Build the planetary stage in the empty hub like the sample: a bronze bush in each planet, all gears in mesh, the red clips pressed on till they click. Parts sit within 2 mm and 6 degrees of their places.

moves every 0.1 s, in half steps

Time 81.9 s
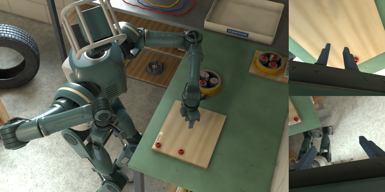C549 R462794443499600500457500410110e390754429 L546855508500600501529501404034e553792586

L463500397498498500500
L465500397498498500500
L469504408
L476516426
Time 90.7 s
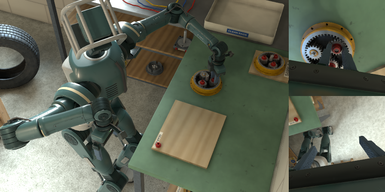C549 R462794443499600500457500410110e390754429 L588864589501600500531500405028e535793641

L498494500
L500478500
L498462498
L492456490
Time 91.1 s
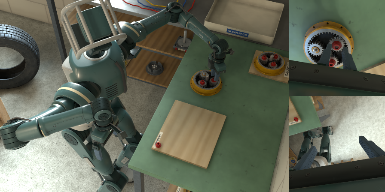C549 R462794443499600500457500410110e390754429 L588858588501600500531499405028e534792641

L480460476500500500506
L464478454
L450492435
L438500421
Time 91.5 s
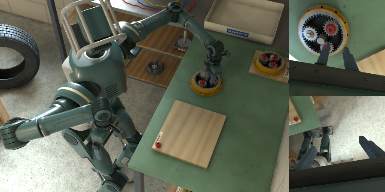C549 R462794443499600500457500410110e390754429 L580854578501600500531500405034e535791640

L431500415
L428500412
L430500413e531496457
L431502413e533494447
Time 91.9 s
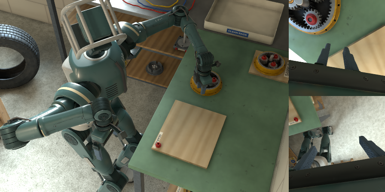C549 R462794443499600500457500410110e390754429 L565854560501600500531500405034e541791633

L431500413
L430500411
L430500413
L430500413
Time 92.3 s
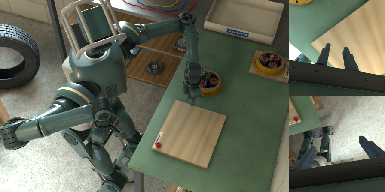C549 R462794443499600500457500410110e390754429 L550854541501600500531500405034e548792619

L430500413
L432500411e523496405
L430500411498500500500e516500399
L430500413e509500394
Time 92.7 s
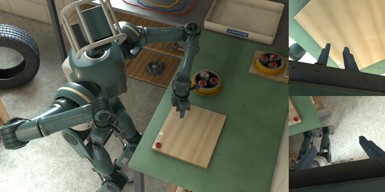C549 R462794443499600500457500410110e390754429 L536854523501600500531499405034e553792599

L430500413e501504392
L432500411500500500500
L432498411
L431502415
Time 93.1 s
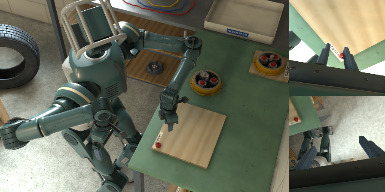C549 R462794443499600500457500410110e390754429 L521854504501600500531500405034e552793576

L436506422
L449516437
L466526457
L482534476
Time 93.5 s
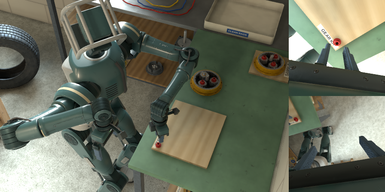C549 R462794443499600500457500410110e390754429 L511858493501600500531500405034e547795560

L494530491
L500516498
L502504500
hold
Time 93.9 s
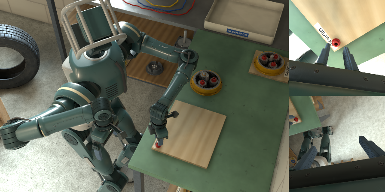C549 R462794443499600500457500410110e390754429 L511861492501600500531499405034e546797559

hold
L500510500
L498520502
L498532502
L498536502
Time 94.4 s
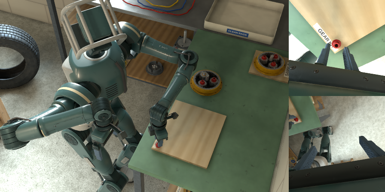C549 R462794443499600500457500410110e390754429 L511865492501600500531499405034e546799559

L500532502
L500526502
L500514502
hold
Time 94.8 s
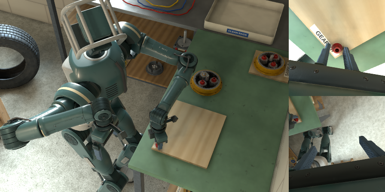C549 R462794443499600500457500410110e390754429 L511870493501600500531499405034e546802559

hold
L500500500500500500475
hold
hold
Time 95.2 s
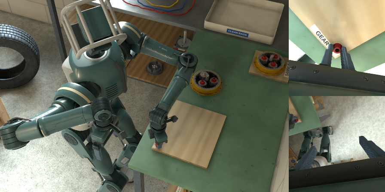C549 R462794443499600500457500410110e390754429 L511870493501600499531499405018e546802559

hold
hold
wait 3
L500484500
L502468500
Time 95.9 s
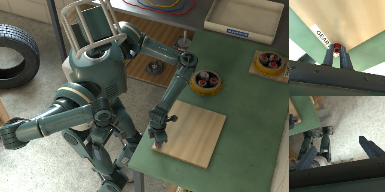C549 R462794443499600500457500410110e390754429 L511868493501600499531499405017e546802559

L506444509
L512430523
L526432544
L540450565
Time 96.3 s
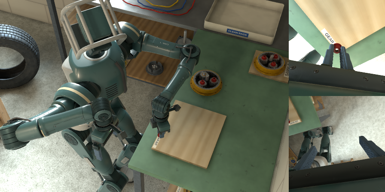C549 R462794443499600500457500410110e390754429 L515855499501600499531499405017e549795565

L551474583502500500500
L556490590
L557500595
L559500595
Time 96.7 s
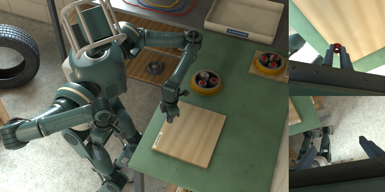C549 R462794443499600500457500410110e390754429 L526853518501600500531499405017e553792586

L558500597
L558500597
L557502595
L559502595e473490607
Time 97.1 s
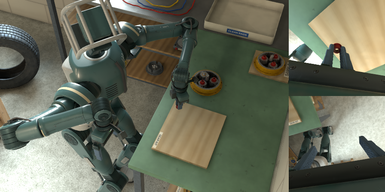C549 R462794443499600500457500410110e390754429 L538853538501600500531499405017e551792610

L557500595
L557498595
L557500595
L559502595
